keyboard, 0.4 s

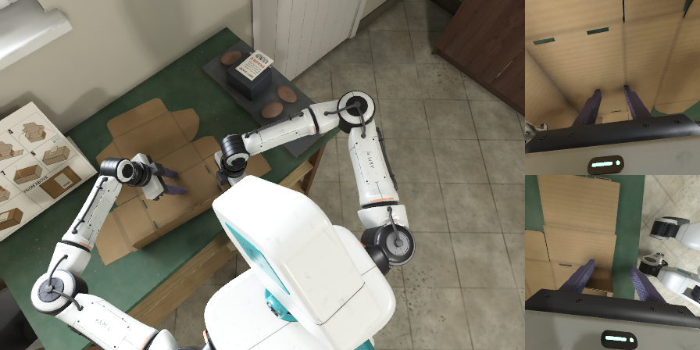R -90 1023 376, -11 99 -6, 52 0 -85, 85. L -262 1033 412, 36 90 23, -52 -1 85, 54. Base. Camera 1052, 1 92 39, 100 -1 0

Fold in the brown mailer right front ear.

R> a32 r1 s29 k3 j4 x40
